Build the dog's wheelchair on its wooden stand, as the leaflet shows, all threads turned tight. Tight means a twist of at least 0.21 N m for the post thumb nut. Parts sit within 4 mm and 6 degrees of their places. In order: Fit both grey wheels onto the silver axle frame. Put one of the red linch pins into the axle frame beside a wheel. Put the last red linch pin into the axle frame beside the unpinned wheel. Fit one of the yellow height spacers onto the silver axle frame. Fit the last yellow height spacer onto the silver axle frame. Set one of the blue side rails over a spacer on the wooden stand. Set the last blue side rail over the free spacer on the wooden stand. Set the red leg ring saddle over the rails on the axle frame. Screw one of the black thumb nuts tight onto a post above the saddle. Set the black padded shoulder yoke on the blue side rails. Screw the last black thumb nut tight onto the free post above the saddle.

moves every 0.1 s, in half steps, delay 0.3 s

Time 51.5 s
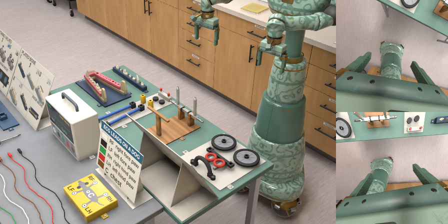C534 R544709712500600500426500568110e586663771 L616722658500600500426500567110e685665680

hold
L500498498
L500496490498500502500
L498492473493502505500e510500477
L497488457487502508500e519498458
L495482442484502512500e525496445
L495474428481504515500e533492434
L498468421477508517500e541484423
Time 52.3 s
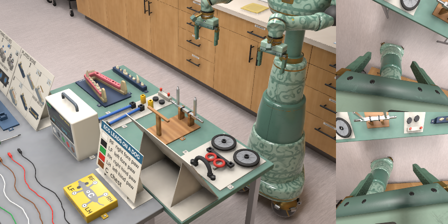C534 R544709712500600500426500568110e586663771 L616721656499600498426501568110e686665678

L503462417475510516500e546476412
L509460416477512517500e554466405
L519458418479512517500e560456402
R502498500 L529456422481514515500e566442403
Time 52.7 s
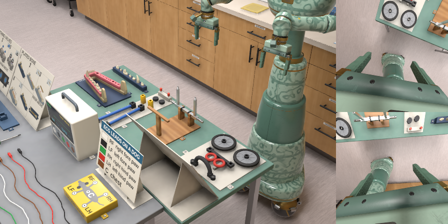C534 R544709712500600500426500568110e586663771 L615716641489598483429504570110e692663664

L542456430484514514500e572430406
L553458435486514510500e574420415
L568462444491512507500e576414427
L579464452495510503500e578406440
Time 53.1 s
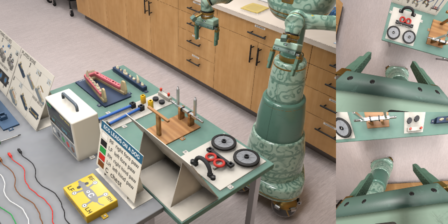C534 R544709712500600500426500568110e586663771 L619707624475592469435507575110e705654644

L586468459500506502500e581404452
L590470468e578404468
L593472478504498501500e574408481
L589472486508496501500e570414493
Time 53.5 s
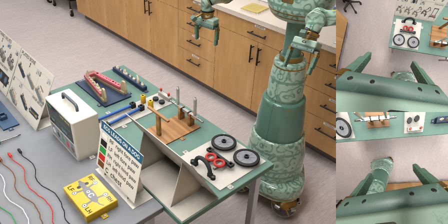C534 R544709712500600500426500568110e586663771 L633698611467588465441510580110e722636628

L584474491508494501500e562426504
L574476496508492501500e553436510
L563480500508492501500e544446513
L548484504506492501500e535458512
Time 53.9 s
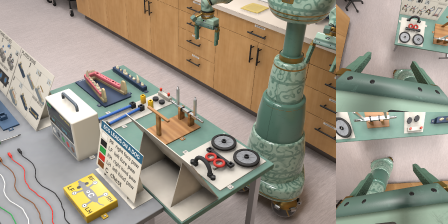C534 R544709712500600500426500568110e586663771 L651692606466588467441508580110e738616623

L534488503504494501500
L520492503504496501500
L508498501
hold
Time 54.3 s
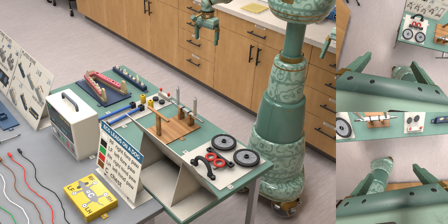C534 R544709712500600500426500568110e586663771 L666688606467589470436502577110e748604626

L500500500
hold
hold
R501498494498498500500
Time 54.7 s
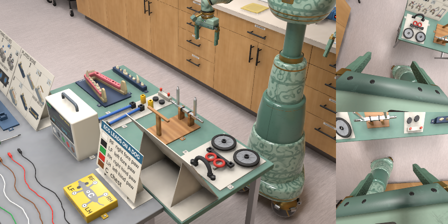C534 R544709712500600500426500568110e586663771 L669686606467590471434500575110e750602627

R509490471494496501500
R518480438488492500500e492496476
R532468404482484501500e481490465
R546452374476478500500e477488452
R566436353471474502500e476484437
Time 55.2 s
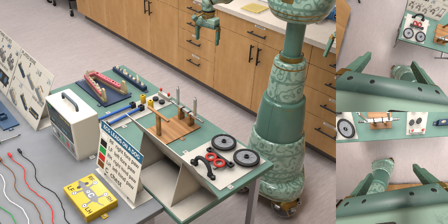C534 R545708707500600496425502566110e586663770 L669686607467590471434500575110e750602627

R586420340467468501500e475476429
R609408335465462501500e472468423
R628400344465458501500e470460418
R645398363467454501500e471454416
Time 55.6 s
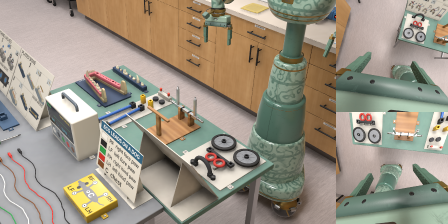C534 R555699684501598481416511553110e582660759 L669686606467590471434500575110e750602627

R656402387471452503500e470444418
R661416414475452504500e474438421
R659434444481452505500e477432426
R644454472487454508500e480430432
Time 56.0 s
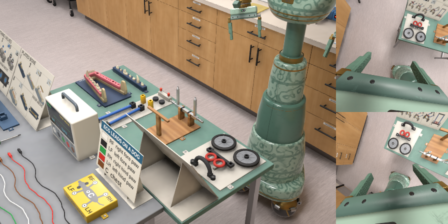C534 R585676648510590458403519517110e576652741 L669686606467590471434500575110e750602627

R625474493492458511500e483428441
R602494508496464512500e486430447
R578508518500468512500e491434456
R555516523502474512500e493440465
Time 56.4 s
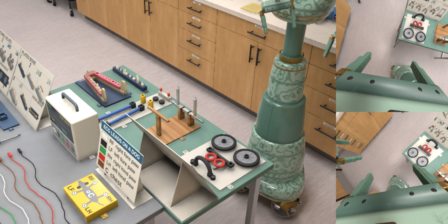C534 R614665638519586453402514486110e571638725 L669686606467590471434500575110e750602627

R535518522504480511500e494448473
R521518520505486509500e497460479
R512514516503490507500e498472488
R505508509e499482492
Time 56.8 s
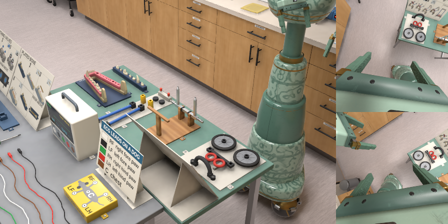C534 R633666641520588458407503462110e569624715 L669686606467590471434500575110e750601627

hold
R500500502
hold
hold
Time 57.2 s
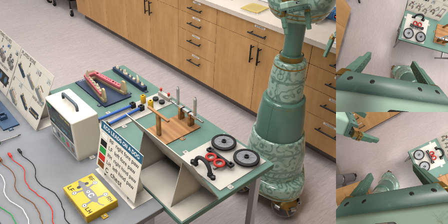C534 R635669644519590460410500457110e569617712 L669686606467590471434500575110e750601627

hold
B502499500
B504497500
B507495499
B510493499
B514491499
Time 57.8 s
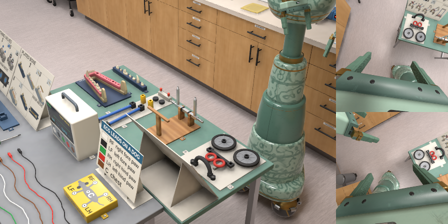C534 R635669644519590460410500457110e568617712 L669686606467590471434500575110e750602627

B516489499
B518488498
B521486498
B524485498
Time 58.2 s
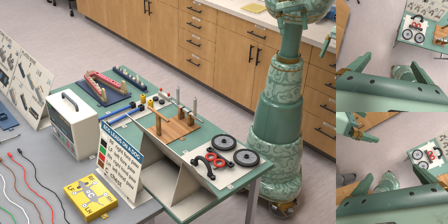C534 R629669643519590460410500457110e563617711 L664686605467590471435500576110e744602625

B525483498
B527482498
B528481498
B530481498
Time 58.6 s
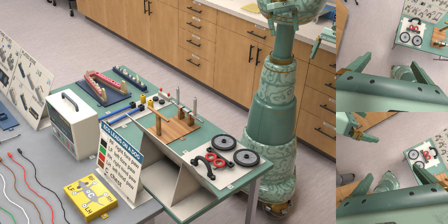C534 R620669641519590460409500458110e553617709 L655686603467590471435500576110e733602622

B530480497
B531479497
B531479498
B532479498
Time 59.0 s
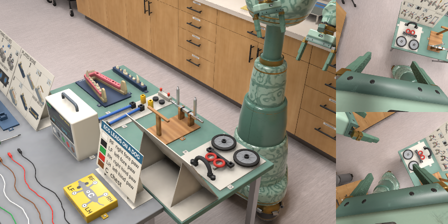C534 R604669637519590460409500458110e539617706 L638686599467590471435500576110e719602618

B531480497
B530480497
B529480498
B528481498
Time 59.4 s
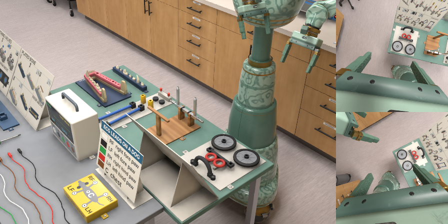C534 R587669634519590460409500459110e523617703 L621686595466590472436500577110e702602614

B526483498
B524484498
B523485498
B521486498
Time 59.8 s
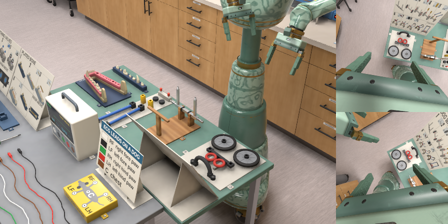C534 R571669630518590460409500460110e507617700 L605686592466590472437500577110e686602610

B518488498
B515490499
B512492499
B510494499
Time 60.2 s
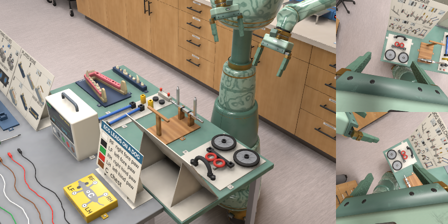C534 R559669628518590460408500460110e496617698 L592686589466590472437500578110e674602607

B507496500
B503497500
hold
R502498502
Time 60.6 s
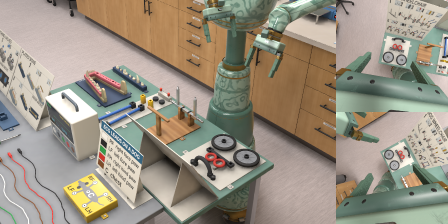C534 R552669627518590460408500460110e489617697 L585686588466590472437500578110e667602605

hold
hold
hold
hold
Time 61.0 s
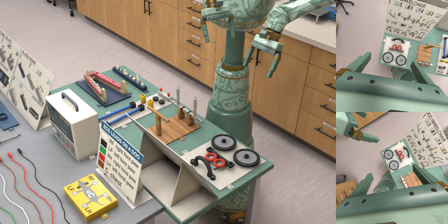C534 R551669627518590460408500460110e488617697 L584686588466590472437500578110e666602605

hold
hold
hold
hold
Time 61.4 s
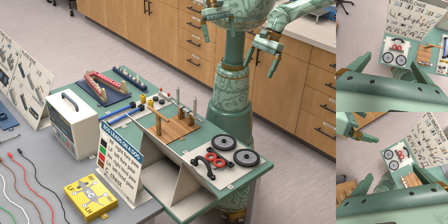C534 R551669627518590460408500460110e488617697 L584686588466590472437500578110e666602605

R500502500 L500502500
R500506500e500506500 L500506500e500508500
R500514502e500514500 L500514502e502518502
R500520502e498522500 L500520502e502526502
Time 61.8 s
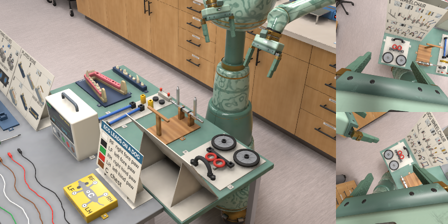C534 R551669627518590460408500460110e488617697 L585686588466590472437500578110e666602605

R500528502e498528500 L500528500e502532502
R500534500e500534500 L500534500e502538502
R500540500e502538500 L500540502e500540500
R500548500e502544500 L500548502e498544500
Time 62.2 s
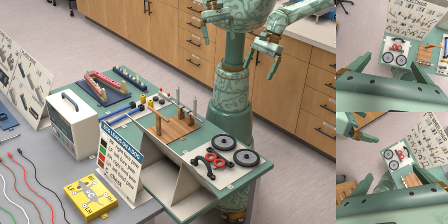C534 R551671627518590460408500460110e488620697 L584689588466590472437500578110e666605606

R500546502e500544500 L500546500e500544500
R500542502e500542500 L502542500e502544502
R500538500e500540500 L502538500e502540502
R500538500e500538500 L500538502e500540500
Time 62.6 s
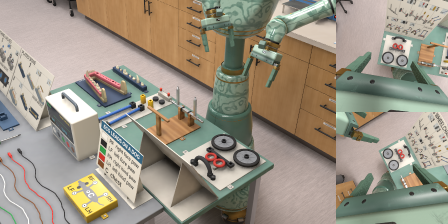C534 R551681627518590460408500460110e488628697 L584698588466590472437500578110e666614606

R502536502e498538498 L498536502e500540500
R500542502e498542500 L500540502e500544500
R500544500e500544500 L500544500e502546500
R500540500e500542500 L500540500e502542500
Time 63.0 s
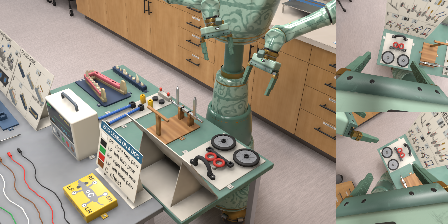C534 R551690627518590460408500460110e488637697 L585708588466590472437500578110e666623606

R500536500e498538498 L500536500e502538500
R500540502e498542500 L500540500e500542500
R500542502e498542500 L500542502e500544500
R500542500e500542500 L500542502e500544500
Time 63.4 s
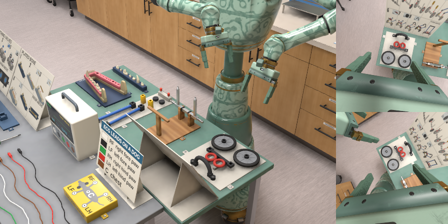C534 R551698627518590460408500460110e488646697 L584716588466590472437500578110e666632606

R500538500e498538498 L502538500e502538500
R500540500e498542498 L502540500e500540500
R500544502e498544500 L500542502e500544500
R500542502e498544500 L500542502e500544500
